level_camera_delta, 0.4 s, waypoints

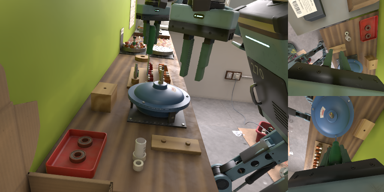R 37 147 813, 1 100 0, -87 0 -49, 27. L 108 129 416, -1 100 1, -84 -1 55, 22. Base. Camera 387, 4 42 91, 100 -9 0

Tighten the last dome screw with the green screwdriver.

R499500499499399500473 L500500500
